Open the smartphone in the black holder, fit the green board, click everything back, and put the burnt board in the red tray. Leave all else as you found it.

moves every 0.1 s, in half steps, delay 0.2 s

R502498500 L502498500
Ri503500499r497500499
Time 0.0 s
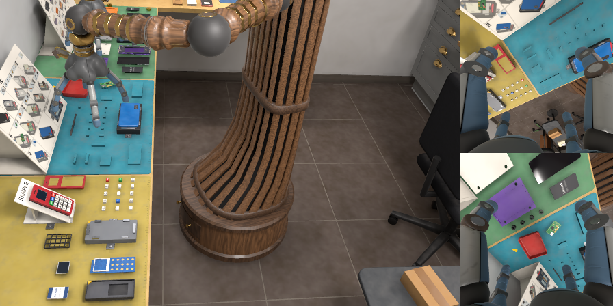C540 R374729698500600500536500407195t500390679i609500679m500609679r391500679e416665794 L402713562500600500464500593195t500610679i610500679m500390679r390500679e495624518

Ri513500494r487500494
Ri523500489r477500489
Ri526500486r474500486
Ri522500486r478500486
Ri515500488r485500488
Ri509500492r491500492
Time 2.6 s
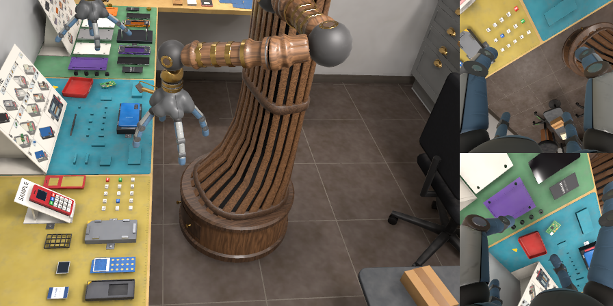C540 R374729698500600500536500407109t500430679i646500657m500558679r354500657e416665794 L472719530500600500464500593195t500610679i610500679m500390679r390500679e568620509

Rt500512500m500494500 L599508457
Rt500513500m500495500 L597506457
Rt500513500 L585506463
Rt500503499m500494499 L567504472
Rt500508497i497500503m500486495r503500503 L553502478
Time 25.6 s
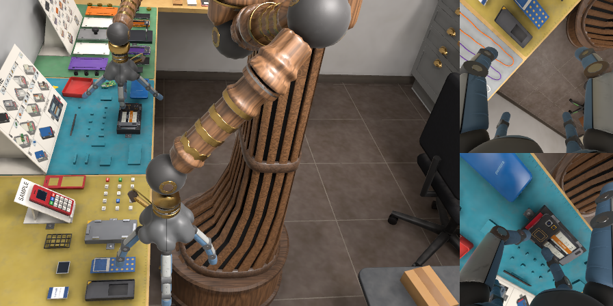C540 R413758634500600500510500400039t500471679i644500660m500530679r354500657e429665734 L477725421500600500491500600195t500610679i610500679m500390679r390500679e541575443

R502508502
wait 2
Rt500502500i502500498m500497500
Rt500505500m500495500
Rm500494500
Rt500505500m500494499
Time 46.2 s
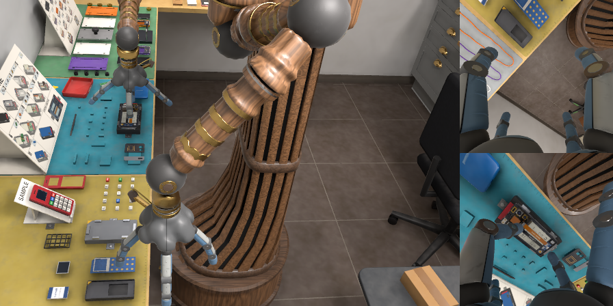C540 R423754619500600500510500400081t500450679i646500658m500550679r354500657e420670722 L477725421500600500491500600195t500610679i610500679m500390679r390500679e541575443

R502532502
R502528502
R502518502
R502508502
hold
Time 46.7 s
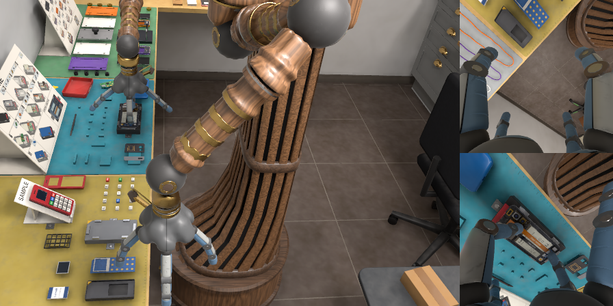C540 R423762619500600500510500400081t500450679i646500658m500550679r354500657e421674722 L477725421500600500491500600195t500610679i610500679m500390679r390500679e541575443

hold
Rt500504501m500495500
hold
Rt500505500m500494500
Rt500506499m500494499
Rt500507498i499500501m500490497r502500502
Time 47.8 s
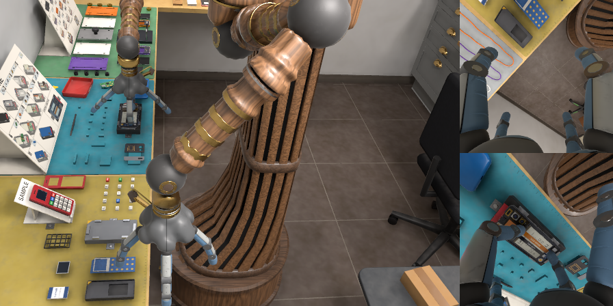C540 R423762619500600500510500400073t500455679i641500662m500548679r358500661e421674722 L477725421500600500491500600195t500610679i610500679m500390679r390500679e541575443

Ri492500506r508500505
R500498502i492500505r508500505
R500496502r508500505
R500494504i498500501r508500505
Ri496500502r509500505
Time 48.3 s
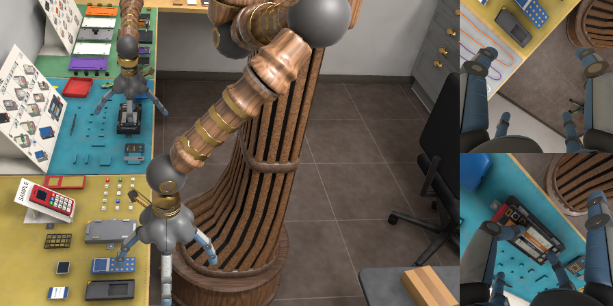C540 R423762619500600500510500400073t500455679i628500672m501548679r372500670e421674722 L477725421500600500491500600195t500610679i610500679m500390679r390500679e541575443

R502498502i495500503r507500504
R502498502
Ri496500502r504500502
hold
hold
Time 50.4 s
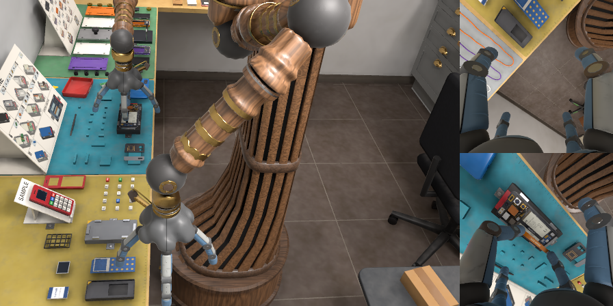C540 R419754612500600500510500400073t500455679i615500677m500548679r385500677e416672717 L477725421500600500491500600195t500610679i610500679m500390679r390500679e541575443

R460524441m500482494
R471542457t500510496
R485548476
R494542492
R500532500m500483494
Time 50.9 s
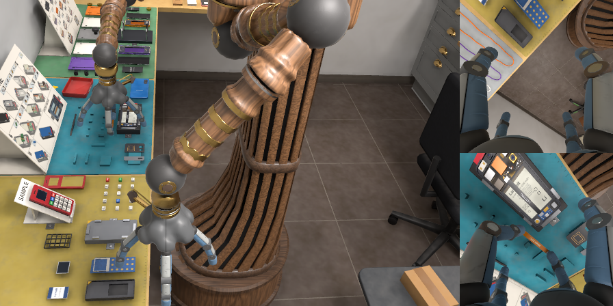C540 R408761597500600501510501400073t500455679i615500677m500547679r385500677e408675701 L477725420500600500491500600195t500610679i610500679m500390679r390500679e541575443

R502522504
R502514504
R502510502
hold
R502502502
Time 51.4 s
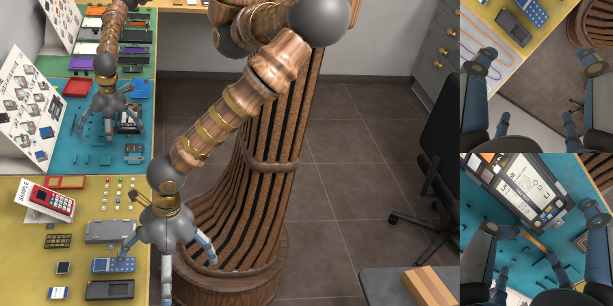C540 R408768596500600500510500400073t500455679i615500677m500547679r385500677e410680699 L477725421500600500491500600195t500610679i610500679m500390679r390500679e541575443

hold
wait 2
Rt500509497i503500499m500485495r497500499
Rt500503498i513500493m500492497r485500492
Rt500497500i525500485m500500499r479500488
Rt500495500m500503500r479500487
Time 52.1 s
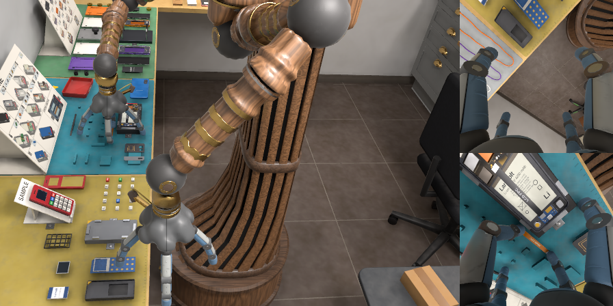C540 R408769596500600500510500400073t500455679i615500677m500547679r385500677e410680699 L477725421500600500491500600195t500610679i610500679m500390679r390500679e541575443

Ri515500490m500505500r483500487
Ri509500493r488500491
Ri506500495m500502500
hold
R500496502
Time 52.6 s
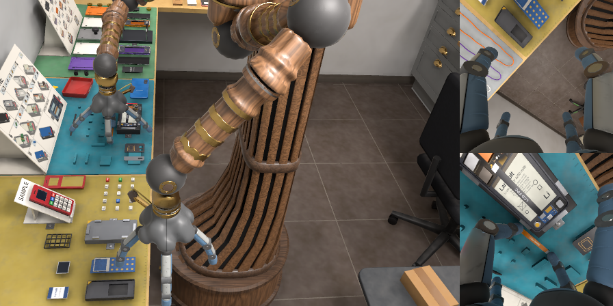C540 R408769596500600500510500400080t500450679i641500662m500550679r359500662e410680699 L477725421500600500491500600195t500610679i610500679m500390679r390500679e541575443

R502494502i501500499
R502488502e494490498
R502482502e492486498
R502472502
R502464502
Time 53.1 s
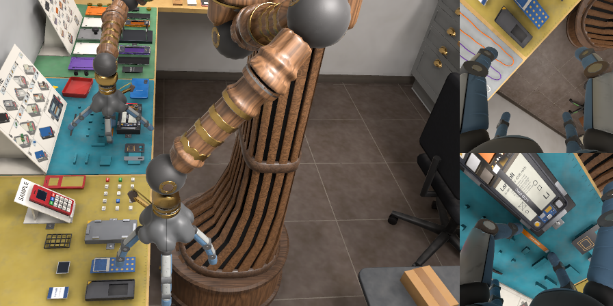C540 R408767596500600500510500400082t500449679i646500658m500551679r354500657e409679699 L477725421500600500491500600195t500610679i610500679m500390679r390500679e541575443

R500470502
R500484502
hold
hold
hold
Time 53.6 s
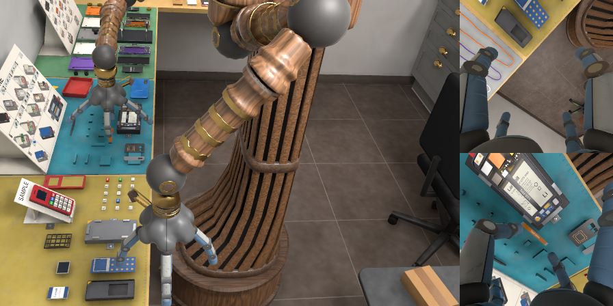C540 R408761596499600500510500400082t500449679i646500657m500551679r354500657e408676700 L477725421500600500491500600195t500610679i610500679m500390679r390500679e541575443

R504488504
R506474510
R515470528
R523472545
R530480561
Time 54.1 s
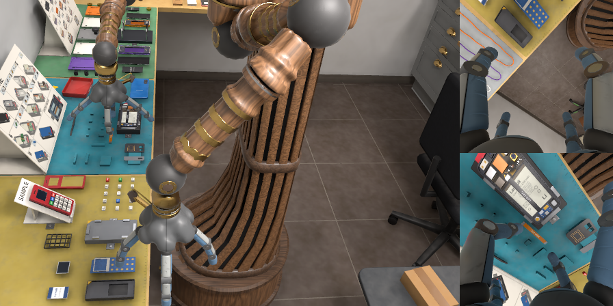C540 R408757597499600500510500400082t500449679i646500657m500551679r354500657e408675701 L477725421500600500491500600195t500610679i610500679m500390679r390500679e541575443

R536492569
R534498565e530484557
R528498553
R521500539
R515500528
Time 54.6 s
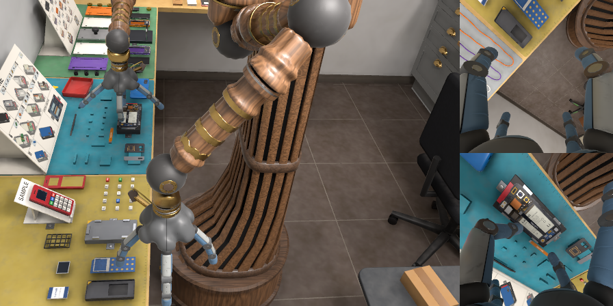C540 R416754614499600499510500400082t500449679i646500657m500551679r354500657e415671716 L477725421500600500491500600195t500610679i610500679m500390679r390500679e541575443

R508498514
hold
R502500502
hold
hold
R502510502
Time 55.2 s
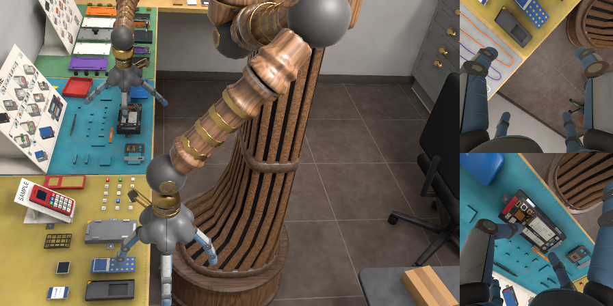C540 R419754618500600500510500400082t500449679i646500657m500551679r354500657e419669722 L477725421500600500491500600195t500610679i610500679m500390679r390500679e541575443

R502522502
R502530502
R500532502
R500526502
R502518502
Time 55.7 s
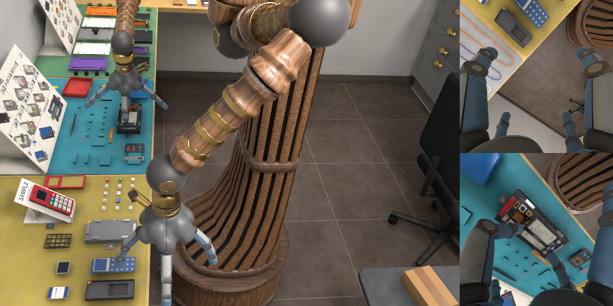C540 R419759618500600500510500400082t500449679i646500657m500551679r354500657e419672721 L477725421500600500491500600195t500610679i610500679m500390679r390500679e541575443

hold
hold
hold
Rt500504501m500496501
hold
Rt500505500
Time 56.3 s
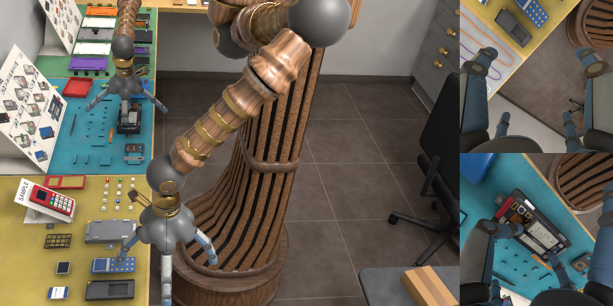C540 R419762618500600500510500400080t500450678i646500657m500550678r354500657e420674721 L477725421500600500491500600195t500610679i610500679m500390679r390500679e541575443

Rt500506500m500494500
Rt500507498i498500502m500491497r502500502
Rt500511496i494500505m500482494r507500506
Rt500515493i492500506m500475490
Ri492500506r508500506
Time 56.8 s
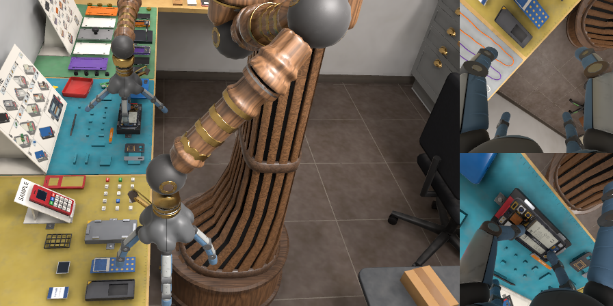C540 R419762618500600500510500400073t500455679i645500658m500548680r355500658e420674721 L477725421500600500491500600195t500610679i610500679m500390679r390500679e541575443

Rt500516494i492500506r508500506
Ri492500505r508500506
Ri492500505r508500505
R502498504i492500505r508500505
R502496504i493500504r508500505
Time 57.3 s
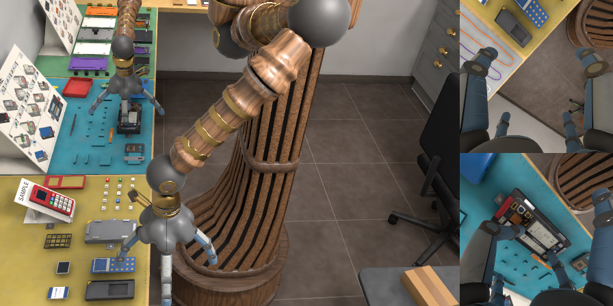C540 R419762618500600499510500400073t500455678i632500667m500548679r367500668e420674721 L477725421500600500491500600195t500610679i610500679m500390679r390500679e541575443

R500494502i493500504m500474490r508500505
Ri493500504r509500505
R502498502
Ri494500503
Ri494500503r503500501
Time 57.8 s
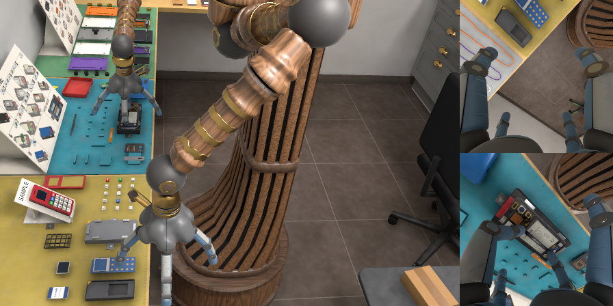C540 R419761618500600500510500400073t500455678i622500673m500548679r379500675e420673721 L477725421500600500491500600195t500610679i610500679m500390679r390500679e541575443

hold
hold
R502494502r502500500
R502488502
R500482502
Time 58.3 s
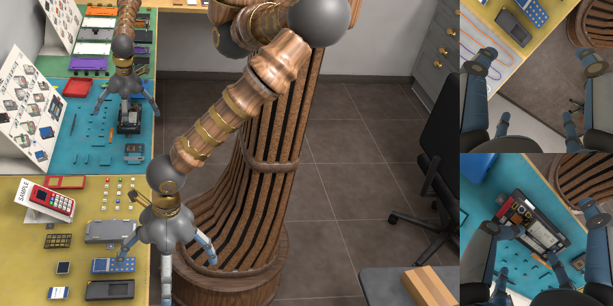C540 R419761618500600500510500400073t500455678i616500677m500548679r383500677e420673721 L477725421500600500491500600195t500610679i610500679m500390679r390500679e541575443

R500478502
R502474504500498498500
R502472502
R502480502500500500500
hold
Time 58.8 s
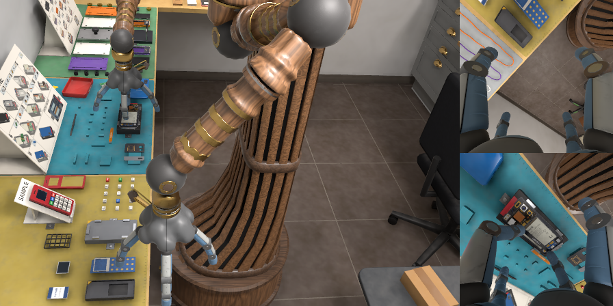C540 R419756618500600500510500401073t500455679i615500677m500548679r385500677e419671722 L477725421500600500491500600195t500610679i610500679m500390679r390500679e541575443

hold
hold
R492500514t500514495m500477491
R483500531t500513495m500479492
R474500551t500512496m500480493
R464498565t500511496m500481493
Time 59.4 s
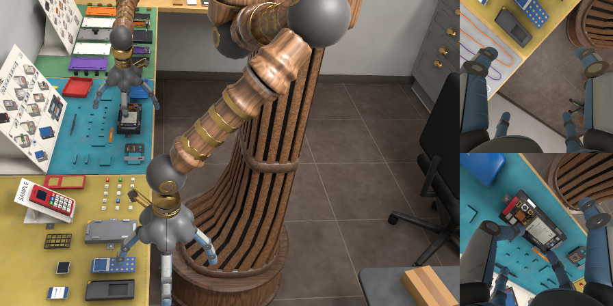C540 R418754619500600500510500401073t500455678i615500677m500548679r385500677e419669723 L477725421500600500491500600195t500610679i610500679m500390679r390500679e541575443

R456500579m500482493
R451504586m500482494e542460555
R456522575t500510496m500483494
R466542561
R481548537
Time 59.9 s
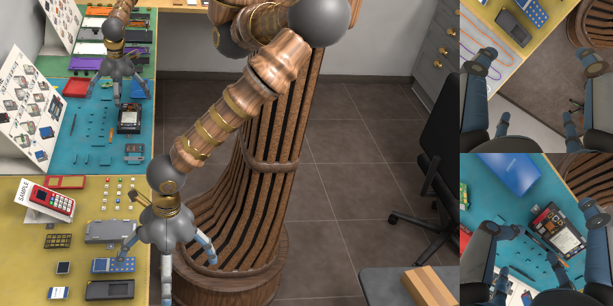C540 R407755637500600500510500401073t500455679i615500677m500547679r385500677e429661737 L477725421500600500491500600195t500610679i610500679m500390679r390500679e541575443

R492544516
R498534504
R502524502
R504514502
R502508502
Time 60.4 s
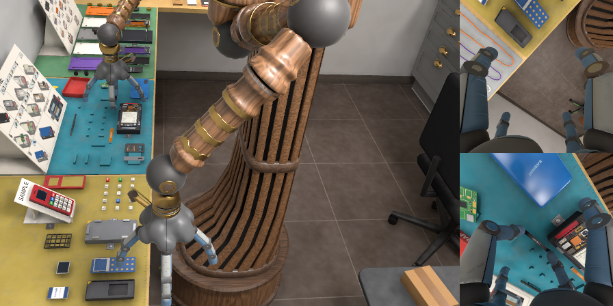C540 R402766646501600500510500401073t500455678i615500677m500547679r385500677e434664740 L477725421500600500491500600195t500610679i610500679m500390679r390500679e541575443

R502506502
hold
hold
hold
Rt500509497i503500499m500486495r497500499
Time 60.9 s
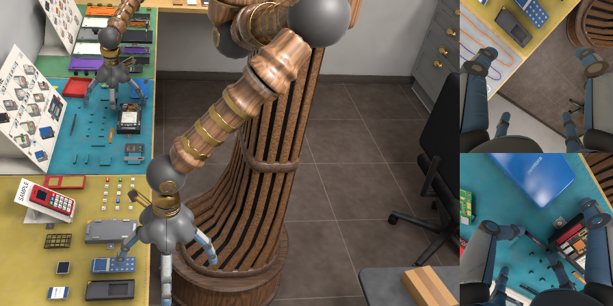C540 R402769646500600500510500401073t500455678i615500677m500547679r385500677e435665739 L477725421500600500491500600195t500610679i610500679m500390679r390500679e541575443

Rt500503499i514500493m500493497r485500493
R500500502t500497500i519500489m500501499r475500486
Rt500495501i522500487m500504500r479500487
Rt500495501i518500487r484500488
Ri512500491r490500492
Rt500499500i507500494
hold
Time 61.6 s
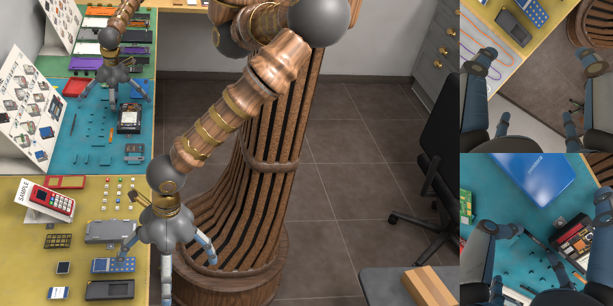C540 R402769646500600500510500401078t500451679i636500665m500549678r362500664e435665739 L477725421500600500491500600195t500610679i610500679m500390679r390500679e541575443

R502498502
R502494502
R502486502
R502480502
R502474502
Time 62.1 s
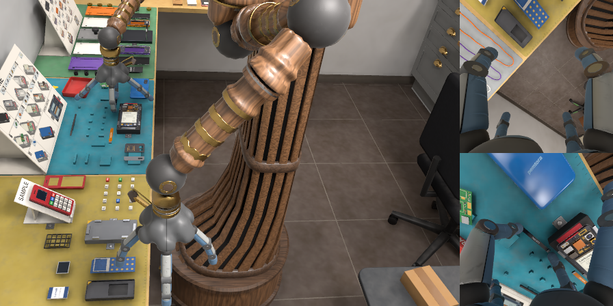C540 R402768646500600500510500401082t500449679i646500657m500551679r354500657e435665739 L477725421500600500491500600195t500610679i610500679m500390679r390500679e541575443

R502466502
R502470502
R502484502
R500496500
hold
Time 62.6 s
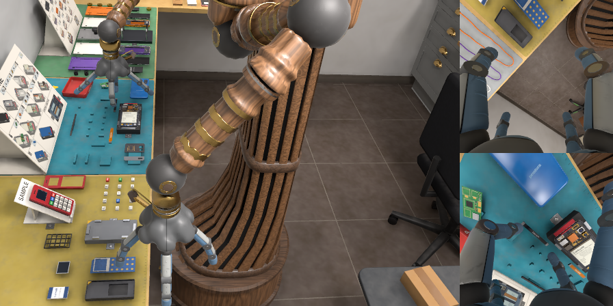C540 R402761646500600500510500401082t500449679i646500657m500551679r354500657e434661741 L477725421500600500491500600195t500610679i610500679m500390679r390500679e541575443

hold
hold
R502494502t500503500m500497500
R504488502t500509500m500492500
R506482500t500512500m500488500
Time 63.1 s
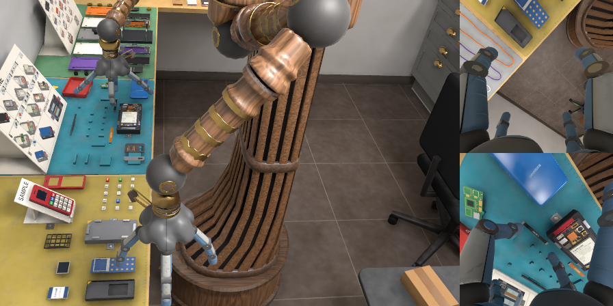C540 R402761646500600500510500401082t500449679i646500657m500551679r354500657e434661741 L477725421500600500491500600195t500610679i610500679m500390679r390500679e541575443

R510480496t500513500m500488500
R518480491t500513500m500488500
R524482487t500513500m500488500e492492496
R529486483t500506500m500487500
R535490479t500506500m500494500
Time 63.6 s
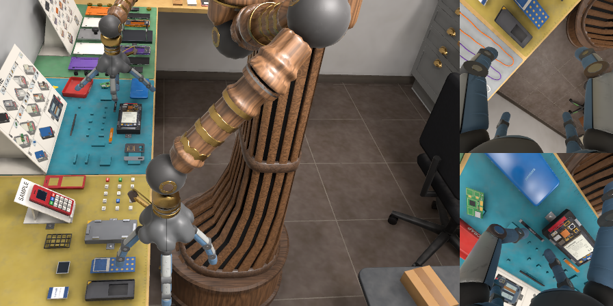C540 R404756644500600500510500401053t500465679i646500657m500537679r354500657e434660741 L477725421500600500491500600195t500610679i610500679m500390679r390500679e541575443

R537494477t500501499m500497499
R535498479t500507497i498500502m500493496r501500501
R531500481t500502500i500500501m500497500r501500500
R529500483t500505498i498500502m500493497r501500501
R526500487t500508496i494500505m500487494r504500503
